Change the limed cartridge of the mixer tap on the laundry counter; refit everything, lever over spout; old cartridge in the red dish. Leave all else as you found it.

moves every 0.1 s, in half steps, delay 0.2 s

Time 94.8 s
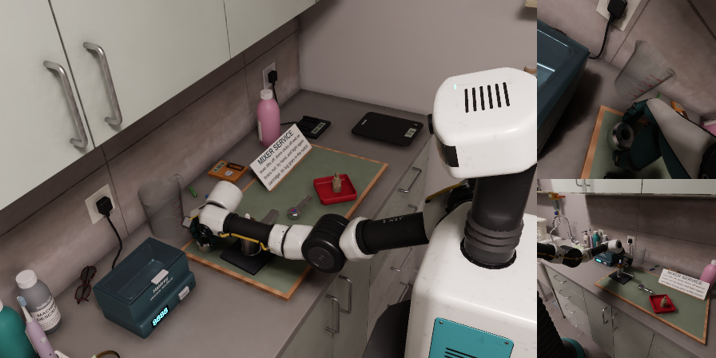C536 R438746522499600501434499575053t515514624i524582626m506581625r490540566l478539560e518690454

Rt500503500i500495500m500495500
Rt500504500i500495500m500495500
Rt501500500i500499500m500499500
Rt501509499i499497499m500497499r500500499l500501499
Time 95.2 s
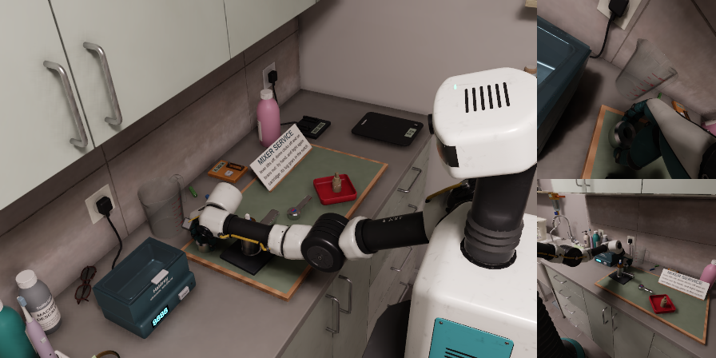C536 R438746522499600501434499575044t515516624i524576626m506575626r490540566l478539560e518690454

Rt501518497i499493498m500493497r500500497l501500497
Rt501522496i499490498m500491497l501500497
Rm500491497r500500497l501501497
Rt501522495i499488498m500489497r500500497l501501497
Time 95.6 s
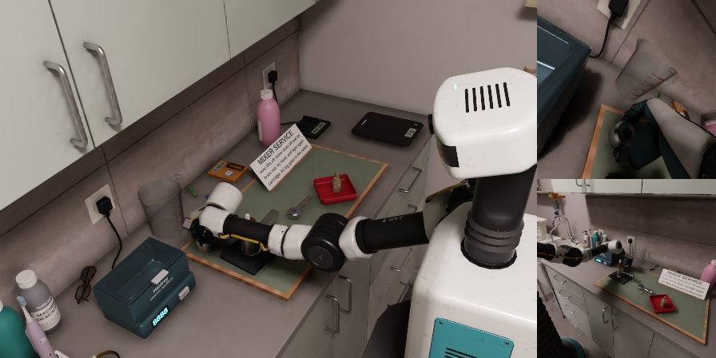C536 R438746522499600501434499575041t515518624i524575625m506574625r490540564l479539558e518690454

R502488496t503533490i498482496m500484495r500500497
R501476498t504544483i498477494m499478492r500500497l500500498
R501454498t505544482i498477494r500501497l500500498
R501426498t505545482i497476494m499477492l500500498
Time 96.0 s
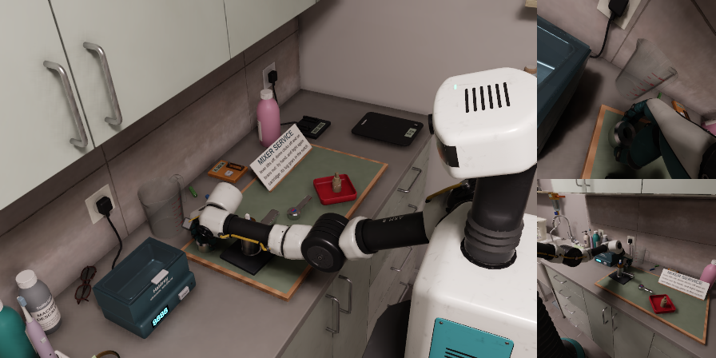C536 R438745522499600501434499575040t515519624i524574625m506574625r490540560l479540555e518691454

R502402496i497475493r500501498l500501498
R504388495
R514386493500496500500
R528394491500492500500t505545481r499501499l500501499
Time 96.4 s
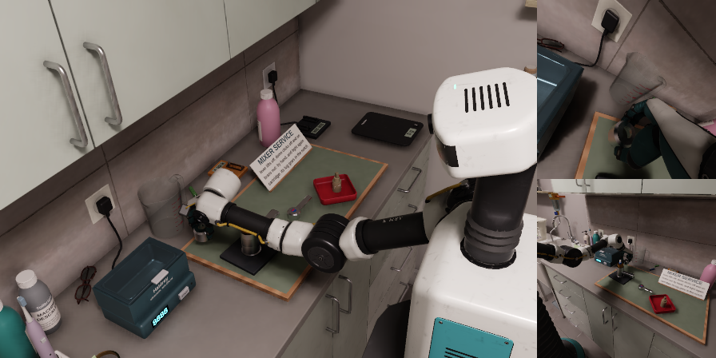C536 R438727522499600501434499575039t515520624i525574625m505573625r490541557l479541552e518690455

R550412487501486498500
R572436480499480497500
R592462475498474499500i496475493r500502499
R604484474498470499500
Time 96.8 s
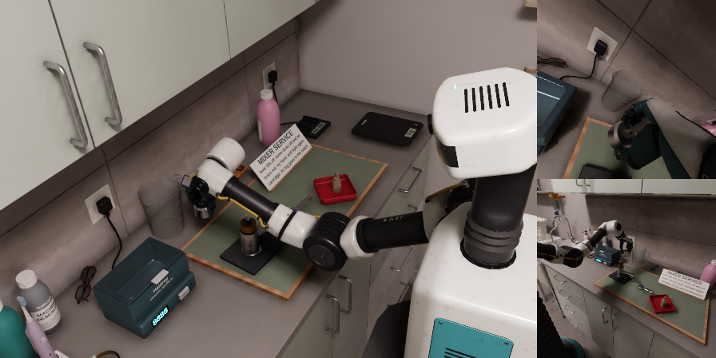C536 R447710520499600501428499569039t515520624i525574625m505573625r490542556l478542551e522694457

R596498475500472500500
R580502478500476500500
R553508484498484499500
R529516489499490497500
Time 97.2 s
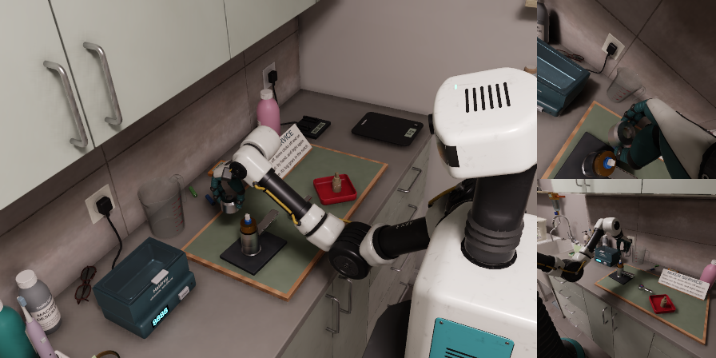C536 R466708515498600501416498555039t515520624i525574625m505573625r490543556l478542551e539705461

R511516494
hold
hold
R502498496
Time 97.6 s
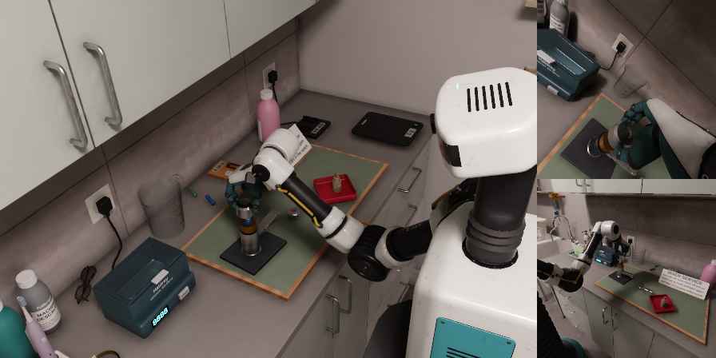C536 R470711514500600501414499551039t515520624i525574625m505573625r490543556l478542551e543707462

hold
R502498496
R503506497
R503518497
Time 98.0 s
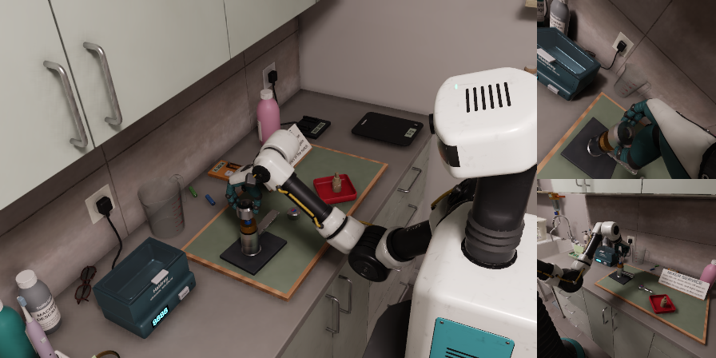C536 R470711514500600501414499551039t515520624i525574625m505573625r490543556l478542551e544708462

R503528497
R503532497
R502530496
R501526498
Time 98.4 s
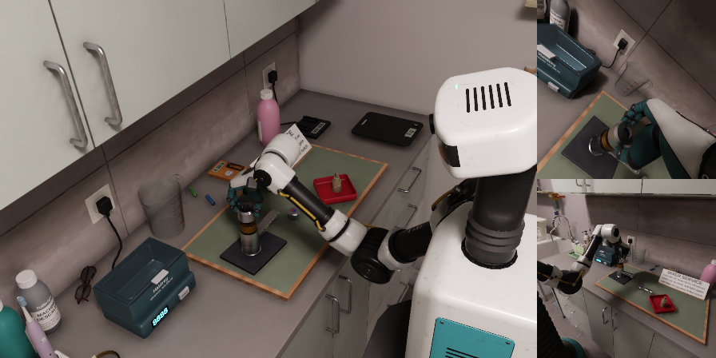C536 R471717514500600501414499551039t515520624i525574625m505573625r490543556l478542551e546710461

R501524498
R501522498
R502520496
R502516496
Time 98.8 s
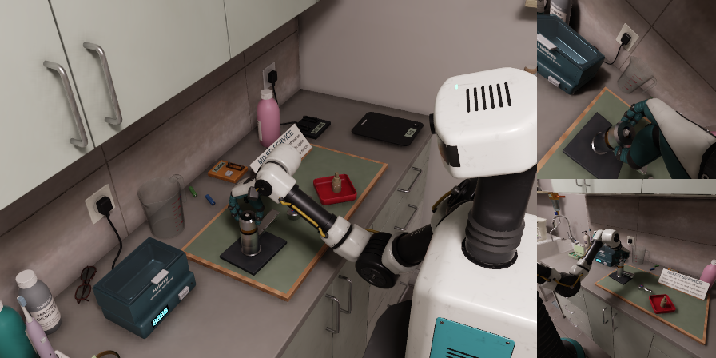C536 R471722514500600501414499551039t515520624i525574625m505573625r490543556l478542551e548711460

R502508496
hold
hold
R501510498
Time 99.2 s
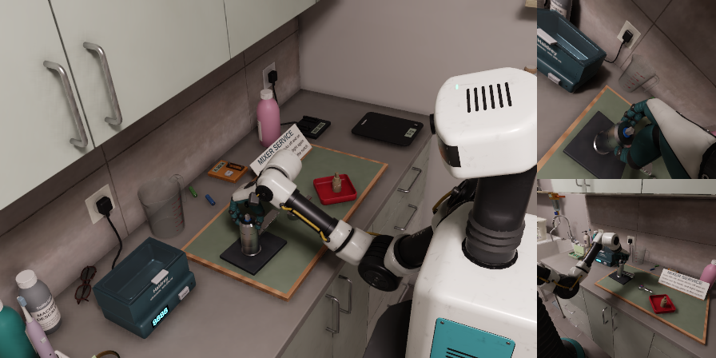C536 R471724514499600501414499551039t515520624i525574625m505573625r490543556l478542551e549712459

R501516498
R502522496
R502530496
R502534496
